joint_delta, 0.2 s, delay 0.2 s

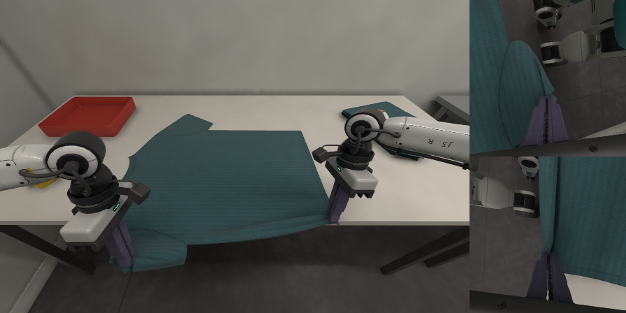R joints 87 52 -100 99 -82 89 -43, 395 -267 834, -28 0 -96, 96 -1 -28, 4. L joints 81 61 -91 127 -84 92 -24, 281 239 859, -28 0 -96, -96 0 28, 3. Torso joints 335. Base. Head 0 45. Camera 151 0 1306, 71 0 -71, 0 -100 0

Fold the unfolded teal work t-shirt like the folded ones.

R515477510454529537479496 L591455524412605579474498 T497 B500500500 E500500
